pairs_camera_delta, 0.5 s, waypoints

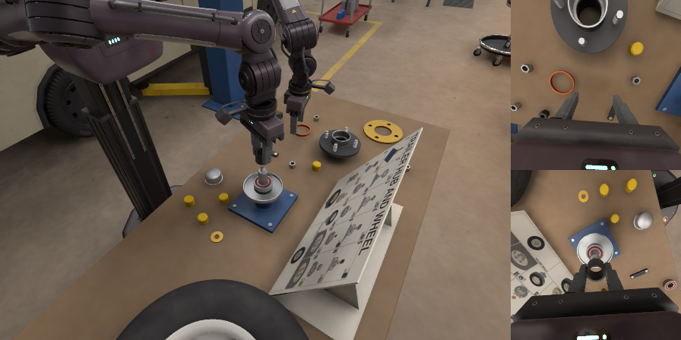R 16 -38 702, 4 70 71, -55 -58 60, 32. L 138 -152 946, 3 70 71, -39 66 -64, 64. Base. Camera 664, -4 -71 -71

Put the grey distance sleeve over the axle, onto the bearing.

R: position x=+2 y=+18 z=+16 rotation rx=+0.1 ry=+0.3 rz=-0.2 grip=-11 | L: position x=-1 y=+0 z=-1 rotation rx=+0.0 ry=+0.0 rz=-0.1 | base forward=+0 left=+0 turn_left=+0.0
